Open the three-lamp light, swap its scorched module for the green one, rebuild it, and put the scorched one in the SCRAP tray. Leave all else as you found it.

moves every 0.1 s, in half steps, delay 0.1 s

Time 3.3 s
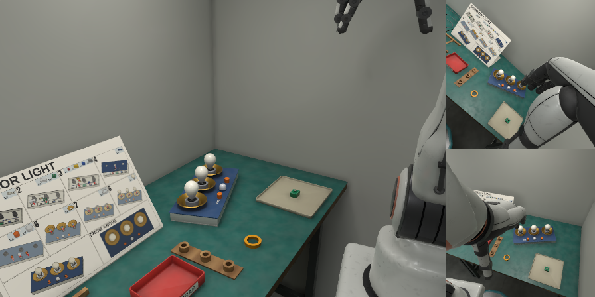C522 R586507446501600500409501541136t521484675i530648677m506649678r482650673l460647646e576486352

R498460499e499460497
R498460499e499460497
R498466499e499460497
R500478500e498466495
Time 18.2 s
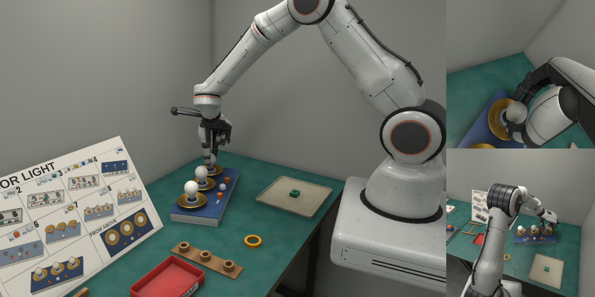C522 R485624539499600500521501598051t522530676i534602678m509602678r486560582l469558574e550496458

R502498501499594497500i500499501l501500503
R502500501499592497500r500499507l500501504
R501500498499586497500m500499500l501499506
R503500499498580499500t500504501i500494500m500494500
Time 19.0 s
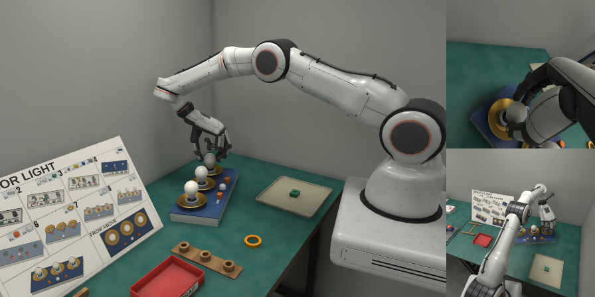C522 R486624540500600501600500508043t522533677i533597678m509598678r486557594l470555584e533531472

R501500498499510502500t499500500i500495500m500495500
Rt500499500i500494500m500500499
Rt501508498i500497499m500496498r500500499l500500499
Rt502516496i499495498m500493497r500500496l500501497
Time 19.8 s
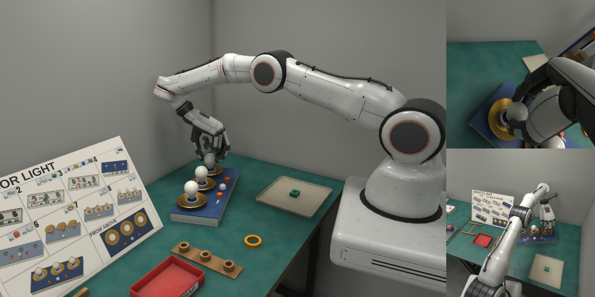C522 R486625540500600500600500503035t522537676i534591678m508594678r486557589l470556580e532536474

R501498498502432501500t500516497i499494499r500501496l500501497
R501498498502424501500t500517496i499493498m500491497r500501496l500501497
R501498498502418501500t500519496i499492498m500490497r499501496l500501497
R503498499502414501500r499501496l500501497
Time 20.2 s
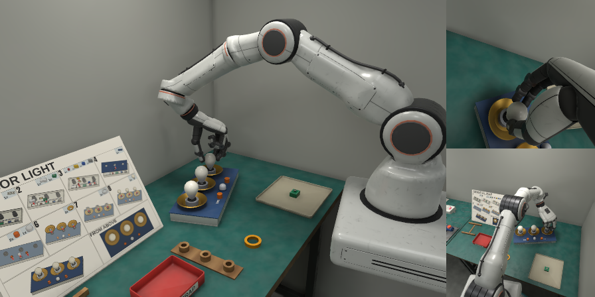C522 R485624540500600500584500554034t522537677i534591678m508594678r486558584l470558575e536517466

R503498499502410501500t500519495
R501498498502406501500m500491497r500502498l500501498
R501498498502408501500
R503498499502406501500
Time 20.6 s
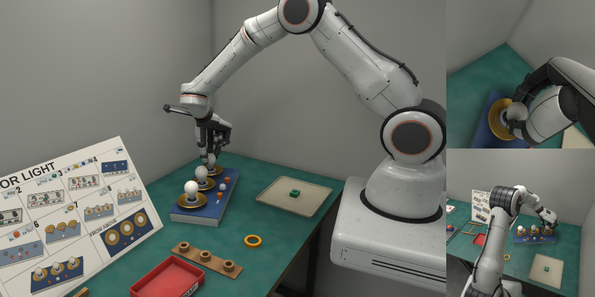C522 R485624539500600500530500595034t522537677i534591678m508594678r486560580l469559573e546500459

R503498497500406500500r499502499
R503498497499408502500t500517496i499493498m500492497r499501499
R503498497501436503500t500507499i499497499m500496499r500500499
R504498500501474503500t500499500i500499500m500499500r501499500
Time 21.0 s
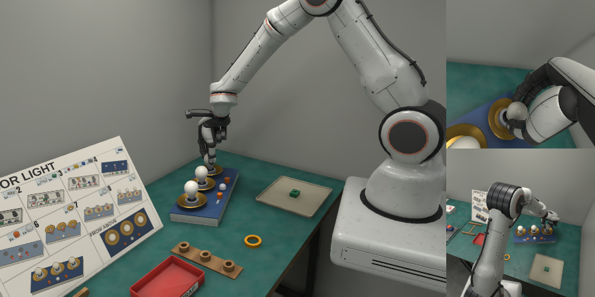C522 R485624539501600500463500593034t523537676i534592678m509594678r485561580l469559572e558490458

R503500499t500498500i500501500m500501500
R503500499t499498500i500501500
R502500501499528502500t500498500i500502500m500502500
R501498503499568502500t500496500i500503500m500503500
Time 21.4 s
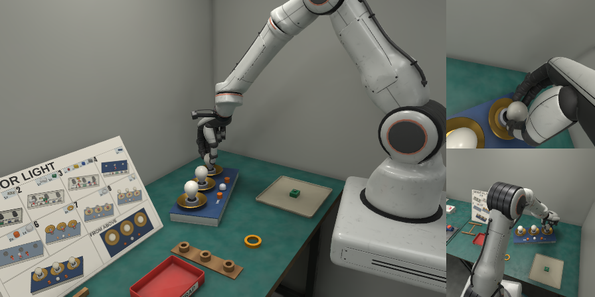C522 R485624539500600500461500592039t522535677i534594678m509597679r487560580l469559572e560490459

R501498503500588500500t500494500i499510500m500508499r499499502l501497504
R502498501501594498500t499496500m500506499r499498509l501497507
R502498501501594498500i500505500r500498507l500498505
R502498501499594497500r500499504l500499503
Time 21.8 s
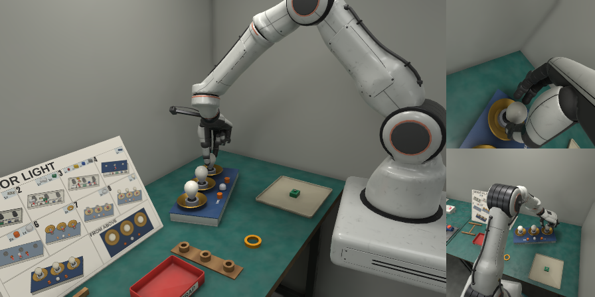C522 R485624539499600500525500597052t522530677i533604678m509604678r486558586l469556577e551495458

R502498501499594497500r500500503l500501504
R501500498499590497500r500500503
R501500498499588497500r500500503l500501504
R503500499499584497500t500505500i500495500m500496500r500499504l501499503
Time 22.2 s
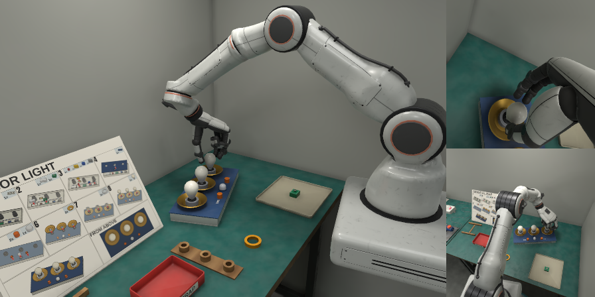C522 R485624540499600501581500558053t521529677i534603678m509604678r486558590l469557582e539510463

R503500499498576499500i500494500
R503500499497570501500t500505500i500494500m500496500
R503500499497560501500t500504500i500494500m500496500
R503500499498536499500t500504500i500494500m500496500
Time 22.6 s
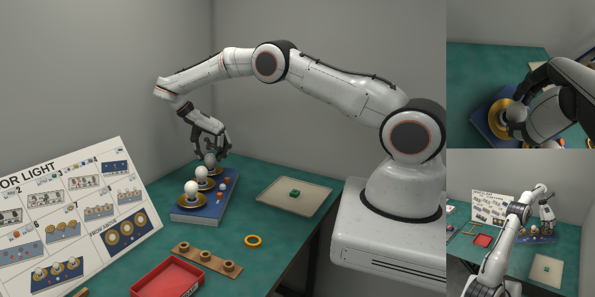C522 R485624540500600501600500506042t522535677i534597678m509599678r486557593l470556584e533529471

R503500499498512499500t499500500i500494500m500496500
Rt500499500i500499500m500496501
R503500499m500496500
Rt500506499i499496499m500499499
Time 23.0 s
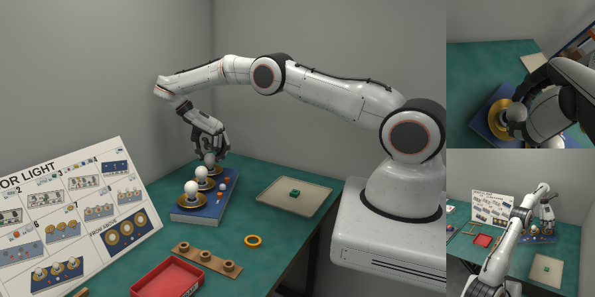C522 R486624540501600500600499495038t521534677i534593679m508595678r486557593l470556584e532538474

Rt501513497i499492498m500497498r500501497l501500497
R501498498502494501500t501519496i498490498m500494498r500500496
R503498499502470501500t501514497i499492498m500495498r500500496l501501496
R503498499500446500500r500500496l501501496
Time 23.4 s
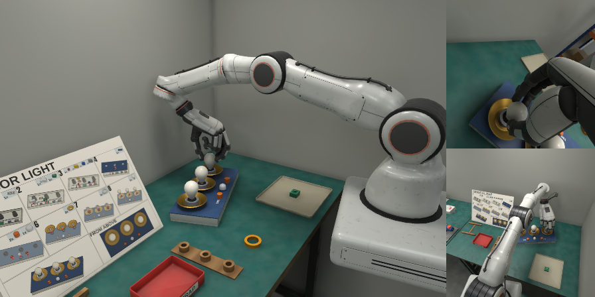C522 R486624540500600500600500500035t521537676i534592678m508594678r486557590l470556582e532537474

R501498498500436500500t501515497i499491498m500494498r500500496
R501498498500428500500t501517496i498491497r500501496l500501497
R501498498500420500500t502519495i498490497m500493497r500501496l500501497
R501498498502414501500r499501496l500501497
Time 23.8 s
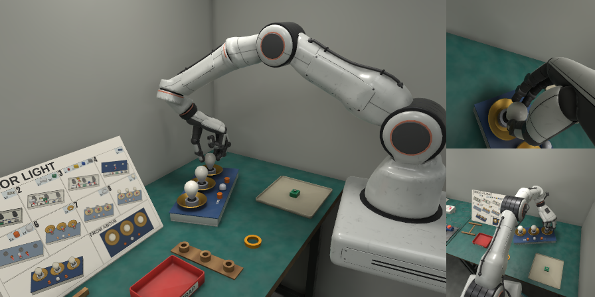C522 R485624540500600499587500550035t521537676i534591678m508594677r486557585l470557577e535519467

R503498499502410501500m500493498r499501496l500501497
R503498499502408501500l500501497
R503498499502406501500
R503498499502406501500t501519496r500502499
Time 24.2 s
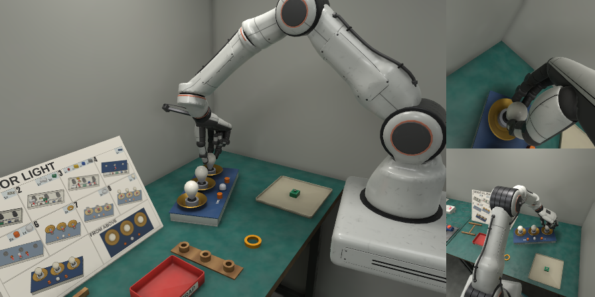C522 R485624539501600500535500594034t522537676i534591678m508594677r486558581l469559573e545501459

R503498499499408502500
R503498497499408502500
R503498497501424503500t500510498i499494499m500496499
R503500497501462503500t500501500i500499500m500499500r500499500
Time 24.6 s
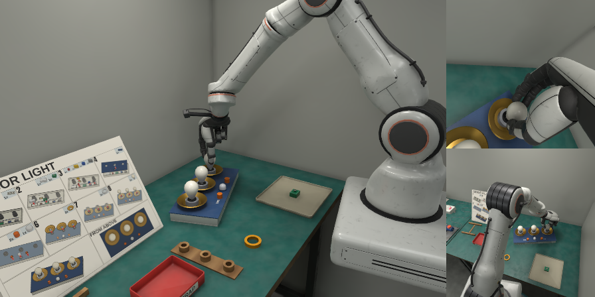C522 R485624539501600500467500594034t522537677i534592678m508594677r486560580l469559573e557491458

Rt500499500i500501500m500501500
Rt500498500
R502500501500518500500t500498500i500501500m500502500
R501500503500556500500t500497500i500502500m500502500
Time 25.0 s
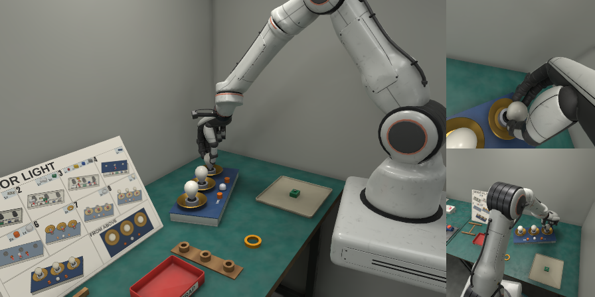C522 R485624539500600500459500591038t522535677i534594679m508596678r486559580l469559573e560489459

R501498503500584500500t500493500i499510500m500508500r500499503l501498503
R501498503500592500500i499511499m500506500r500498509l501497507
R502498501501596498500t500497500i499507499l500499506
R502498501501596498500i500501500m501500500r500500504l500499503
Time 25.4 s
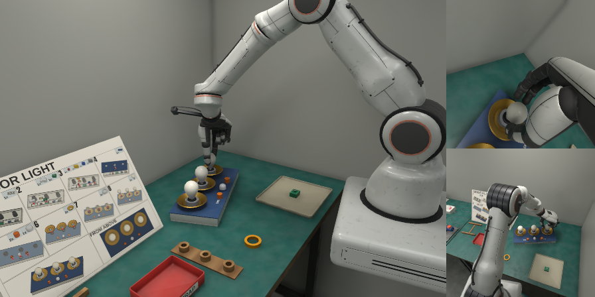C522 R485624539499600500519501598053t521529677i533604678m508603678r486557586l470556578e552494458

R502498501499594497500t500501500r500500503l500500502
R503498499499592497500r500500503l500500502
R503500497499590497500i500499500l500500502
R503500499498586499500t500503500i500496500m500497500r500500503l501499504
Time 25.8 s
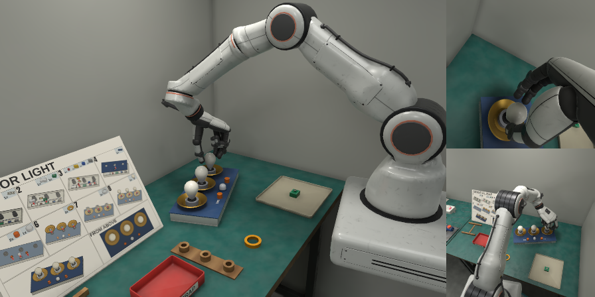C522 R485624540499600501579500562052t521530677i534604678m509603678r486557591l469556581e540508462

R502500501498576499500t500505500i500494500m500495500
R502500501498570499500t500505500i500494500m500495500
R503500499498566499500t500504500i500494500m500495500
R503502499497544501500t500504500i500494500m500495500
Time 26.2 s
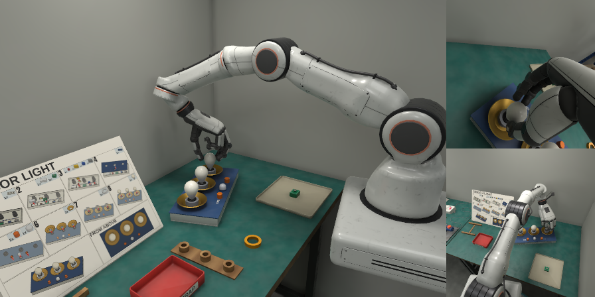C522 R485624540500600501600500509042t522535677i534597678m509598678r486557593l470555584e533528470

R503502499497518501500t500504500i500494500m500495500
Rt500502500i500498500m500499500
Rt501509498i499496498m500497498r499501498l500500498
Rt502516496i499493497m499494497r500500496l501500496
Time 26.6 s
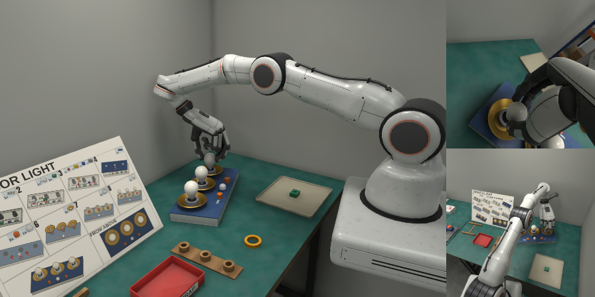C522 R486624540500600500600500495038t521535677i534594679m509595678r486557593l470555584e532537474

Rt502519495i499491497m499492497r500500496l501501496
R503498499500498500500r500500496l501501496
R503498499500478500500t501518496i498490498m500491498r500500496l501501496
R503498499500452500500r500501496
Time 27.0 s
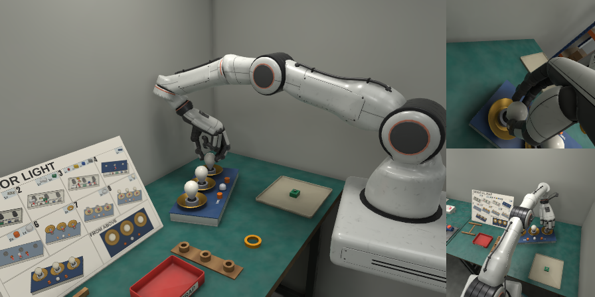C522 R485624540500600500600500498035t522537676i534593678m508594677r486557588l470556579e532537474

R503498499502438501500r500501496l500501497
R501498498502430501500t501519495r499501496l500501497
R501498498502420501500
R501498498502416501500m500493497r499501497l500501497
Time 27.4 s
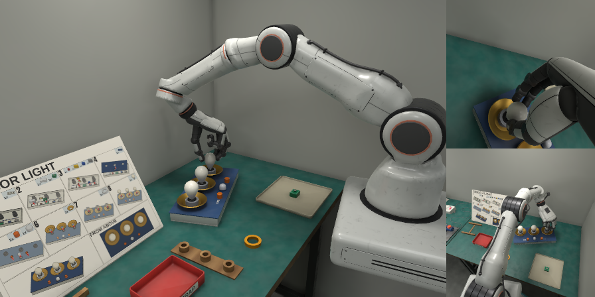C522 R485624540500600500589500546035t522537677i534592678m508593678r486558583l470558575e535520467

R503498499502412501500
R502498501502408501500
R503498499502408501500t500519495r500502499l500501499
R503498499500408500500
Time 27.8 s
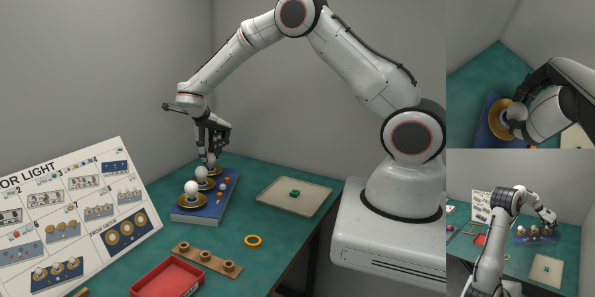C522 R485624539500600500540500592035t522537677i534592678m508593677r486558581l469559573e545501459

R503498499500408500500
R503500497501408503500r500502499
R503498497501416503500t500513497i499494498m500495498r500501499
R504498500499452502500t500504500i500498500m500498500r500499500
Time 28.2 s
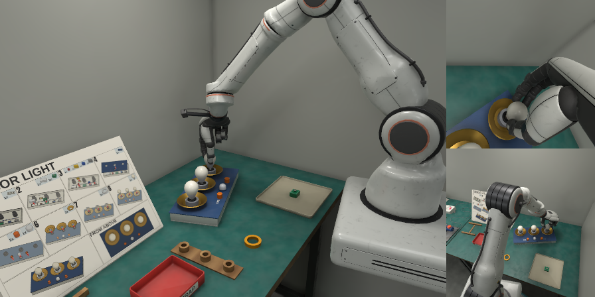C522 R485624539501600500471500596035t522537676i534593678m508594677r486561580l469560572e557491458

R504500500499484502500t500499500i499500500m500500499
Rt500498500i500501500m500501500
R502500501499510502500t500498500i500501500m500502500
R502500501500544500500t500497500i500502500m500502500
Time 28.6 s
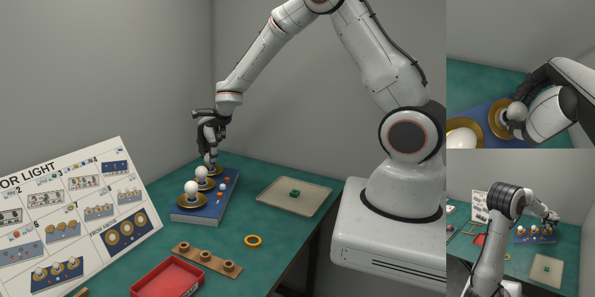C522 R485624538500600500459500591039t522535677i534595678m508596677r486559580l469559572e560489459

R501498503500578500500t500494500i499508500m500506500r500499503l500499502
R501496503502592501500t499494500i499509499m501506500r500499506l501498505
R501498503501594498500t499497500i500506500r500499505l502496506
R502498501500592496500r500499508l501498507
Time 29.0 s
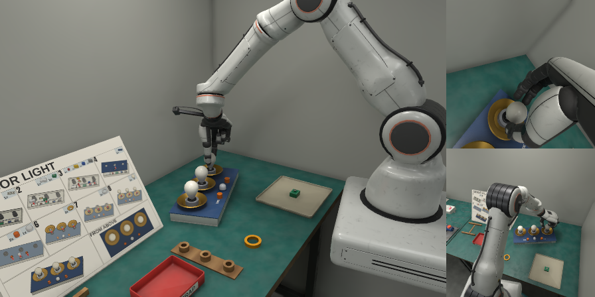C522 R485624539499600500514500599052t522529677i533603678m509602677r486558584l469558576e553493457

R500498500499594497500m500501500
R501498498501592498500i500499500r500499506l500500505
R503500499499590497500
R503500499498588499500t500502500i500498500r500500503l501500503
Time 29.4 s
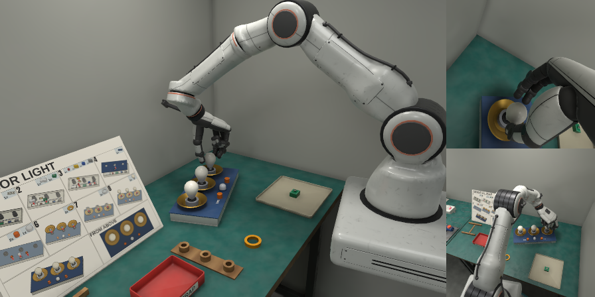C522 R485624540500600501575500566053t521529677i534603678m509603678r486557592l469556583e541507461

R502500501498582499500t500505500i500494500m500496500
R503500499498574499500t500505500
R503500499498568499500t500505500i500494500m500496501
R503498499498552499500t500504500i500494500m500496500
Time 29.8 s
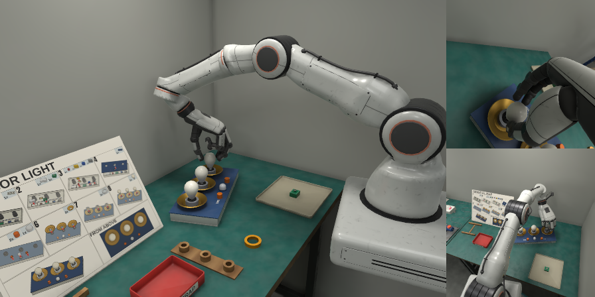C522 R486624539500600501599500512043t522534677i534598678m509600678r486557594l470556585e534527470

R502500501499524502500t500499500i500494500m500495500
R503500499499506502500i500494500m500495500
R503498499i500499500m500495500
Ri500500499m500495500
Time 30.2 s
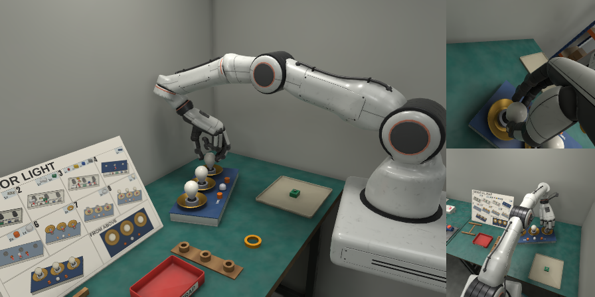C522 R486624540500600500600500495039t521533677i534593679m509594678r486557594l470556585e532537474

Rt500505499i499495499m500498499r500500499
Rt501512498i499491498m500495498r500500497l500500497
R500498500500486500500t501518496i499489497m500492496r500500496l500500496
R500498500500458500500t502519496i499488497m500491497r500500496l501500496
R501498498500440500500t502519496r500500496l501501496
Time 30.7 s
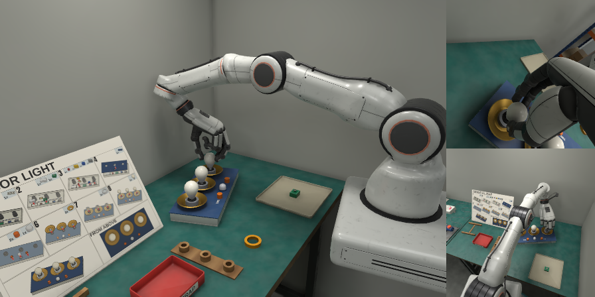C522 R486624540500600500600500499036t521535676i534591678m509593678r486557591l470556582e532536473

R501498498502432501500t503519496r500500496
R499498497502424501500i498489497r500500496l501501497
R499498497502418501500r499501496l500501497
R501498498502412501500
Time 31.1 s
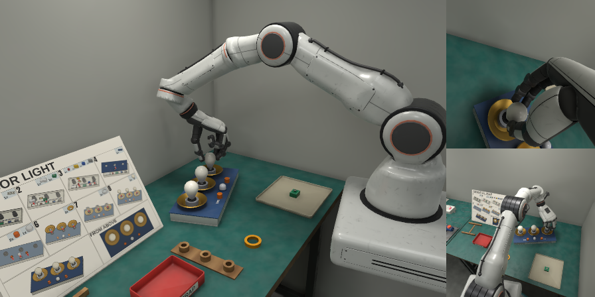C522 R485624540500600500587500548035t521535677i535591678m509593678r486557587l470557578e536516466

R501498498502410501500r500501496l500501497
R501498498502408501500
R501498498500408500500r500501497l500501497
R502498496500408500500
